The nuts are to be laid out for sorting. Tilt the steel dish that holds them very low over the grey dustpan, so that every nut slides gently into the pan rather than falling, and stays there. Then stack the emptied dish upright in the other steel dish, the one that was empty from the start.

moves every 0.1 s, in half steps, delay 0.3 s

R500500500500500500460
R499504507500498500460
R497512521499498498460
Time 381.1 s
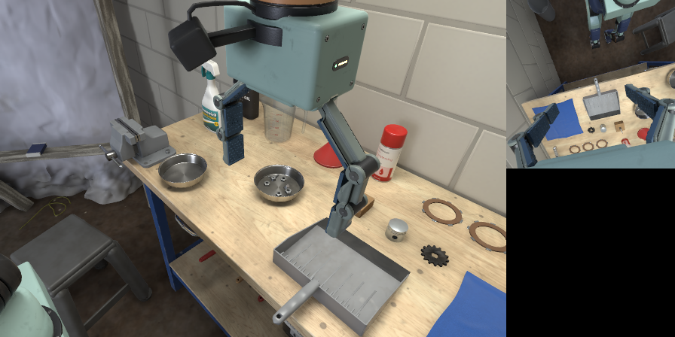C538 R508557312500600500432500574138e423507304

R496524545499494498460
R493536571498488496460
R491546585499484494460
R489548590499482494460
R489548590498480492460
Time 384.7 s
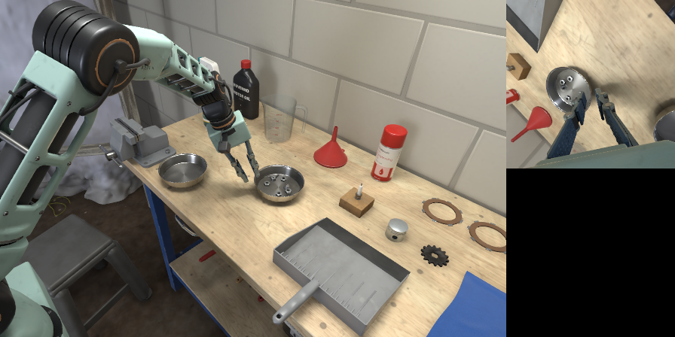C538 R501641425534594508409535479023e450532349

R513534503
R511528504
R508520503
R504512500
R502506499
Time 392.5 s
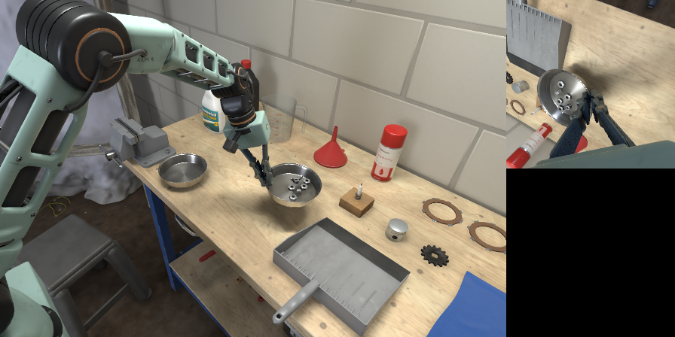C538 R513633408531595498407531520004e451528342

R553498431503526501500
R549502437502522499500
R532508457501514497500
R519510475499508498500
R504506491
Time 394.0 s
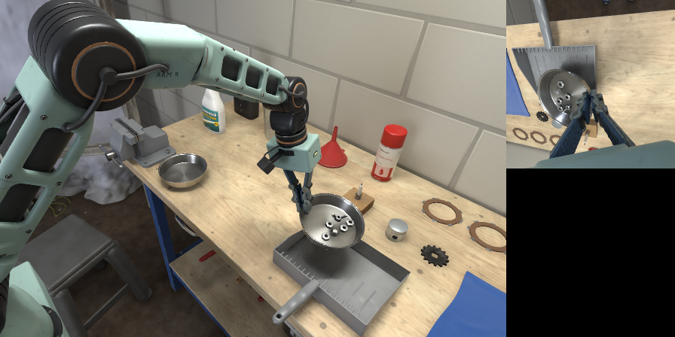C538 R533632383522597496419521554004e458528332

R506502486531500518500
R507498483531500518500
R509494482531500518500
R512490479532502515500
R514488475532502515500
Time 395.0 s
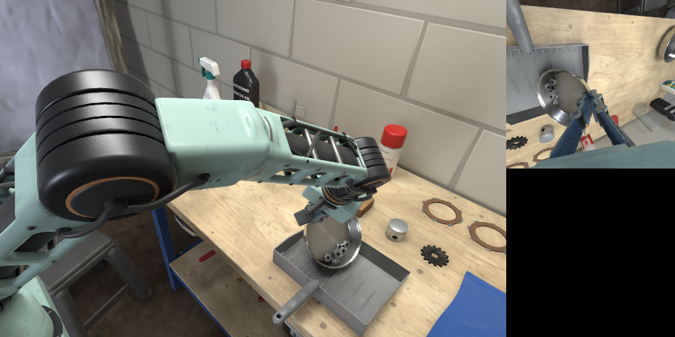C538 R537631373492585552421463549004e473535299

R518486469528500515500
R515488472527502513500e522556451
R515492472524502512500
R512492474523500511500
R512492479521500510500
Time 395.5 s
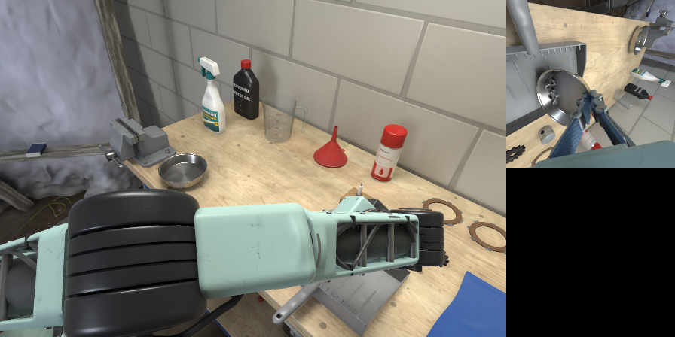C538 R542627365480565574429439534004e480548283

R513492478521500510500
R512492479521500510500
R509494482521502510500
R507494487521502510500
R504496494521500510500
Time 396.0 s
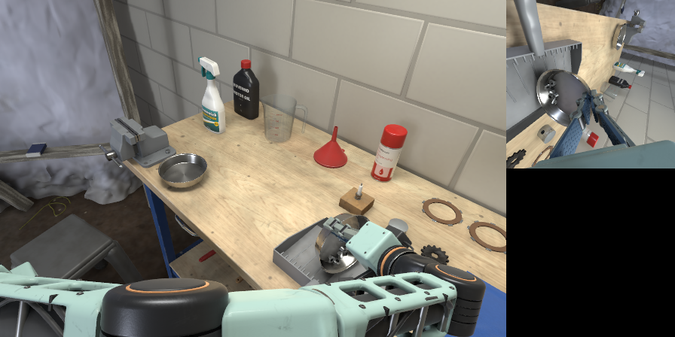C538 R545625358474546585436426521004e485562274

R502498495521500510500
R499498498521500512500
R498500501521500512500
R498502505521500510500
R496502506518500509500
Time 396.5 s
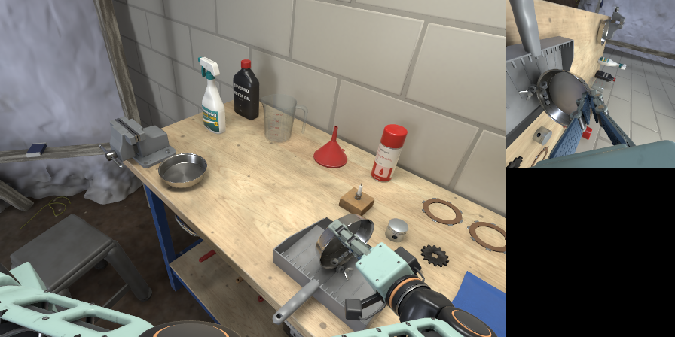C538 R547625356471526592444418506004e488574270

R498500505514500506500
R497500504511500504500
R496500502506500504500
hold
hold
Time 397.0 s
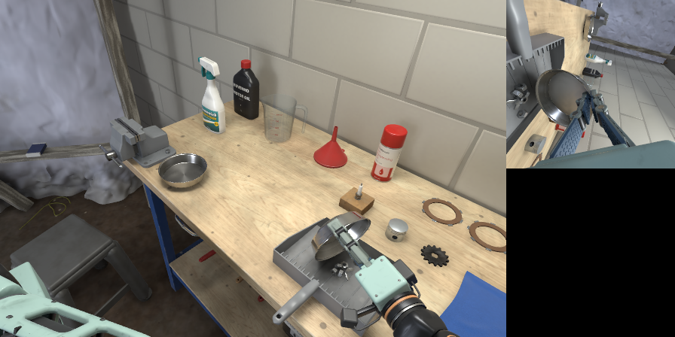C538 R546625357469509595451413492004e490585269

hold
R498494501500498496500
R494488505496496491500
R486478512489492483500
R473472518486490476500
R462470523484488472500
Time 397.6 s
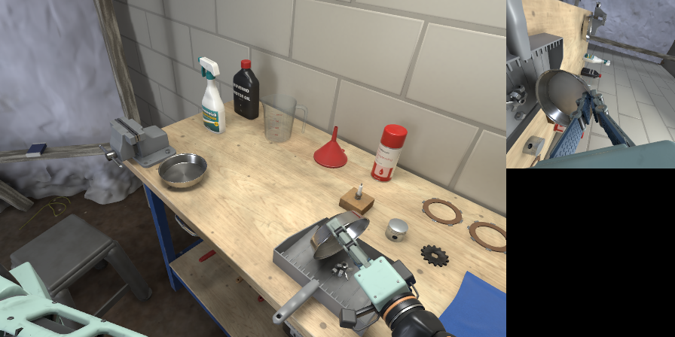C538 R546625357469509595450414491004e490586269

R453472531484488472500
R444474539481488471500
R437480543481488471500
R429484549482486473500
R424486554484486472500
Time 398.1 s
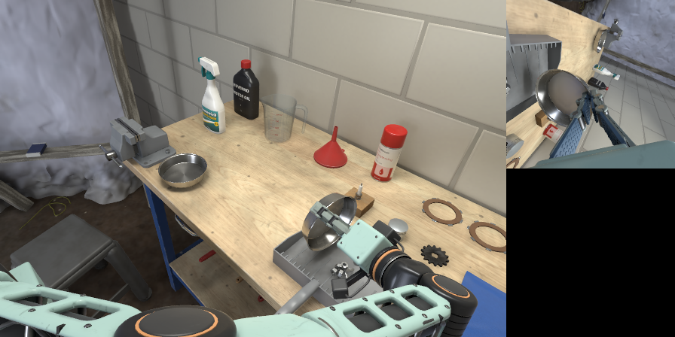C538 R536618364464531588432427499004e486568270

R419490557484486472500
R416492556482488473500
R415494558483488475500
R415498558483488475500
R416500560486488476500e455442545
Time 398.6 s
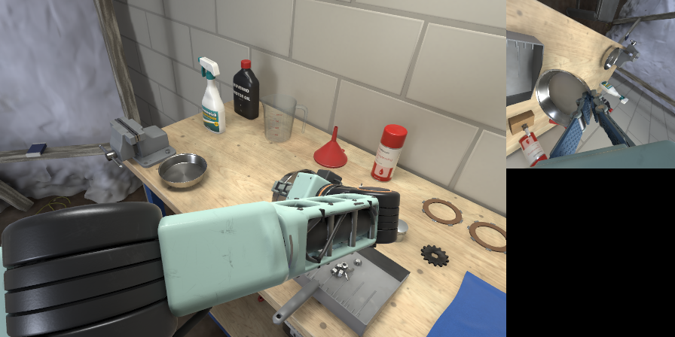C538 R516615379466555576415447501004e476545276

R416502560486490476500e453446548
R413504559486490476500e450448556
R413506559483488475500e446452563
R415506558484488477500
R416508560486488476500
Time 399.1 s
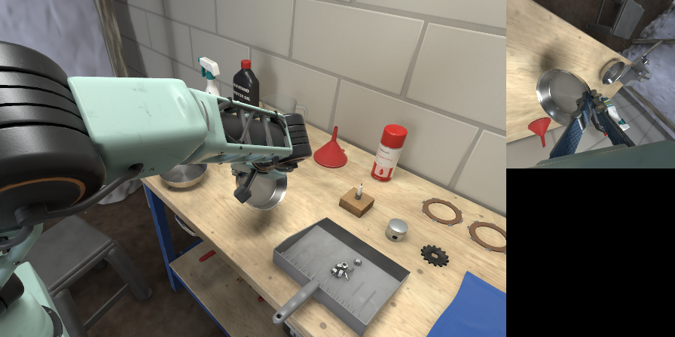C538 R493616395474573563405467499004e463527289

R415512558485490474500
R417514557485490474500
R417514557485488474500
R419516557485488474500
R419518557484488472500
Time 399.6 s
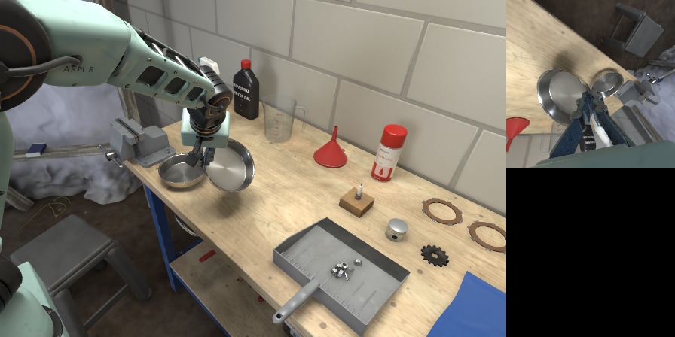C538 R470619412487587547401489493004e448516308

R420520554483486471500
R425522551483486471500
R433524545484488472500
R441528539484488472500
R447528533481486471500
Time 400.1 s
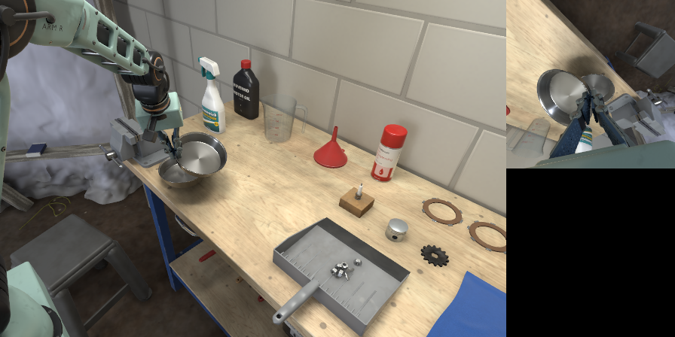C538 R448624427506595531403512481004e434514328

R457528526482486473500
R469528518486488476500
R479526511492492484500
R487520509496496491500
R495510503
